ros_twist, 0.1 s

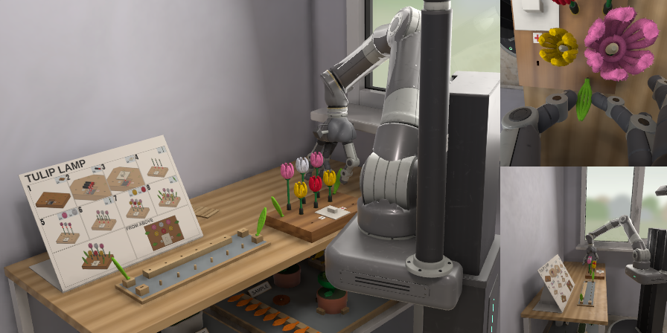R 352 -443 885, -6 17 -98, 93 -34 -12, 18, tips 0 -21 176, 30 95 176, 0 21 178, -30 95 176. Base. Camera -342 1381 1608, 45 -83 -33, -89 -46 -6

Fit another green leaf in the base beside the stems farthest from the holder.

twist: {linear: {x: 0.000, y: 0.000, z: 0.000}, angular: {x: 0.00, y: 0.00, z: 0.00}}
gripper: {position: 0.022}
thumb: {thumb_x: 0.000, thumb_y: -0.014, thumb_z: 0.002}
index: {index_x: 0.000, index_y: 0.000, index_z: 0.000}
middle: {middle_x: 0.000, middle_y: 0.015, middle_z: 0.001}
ring: {ring_x: 0.000, ring_y: 0.000, ring_z: 0.000}
cmd_vel: {linear: {x: 0.000, y: 0.000}, angular: {z: 0.00}}
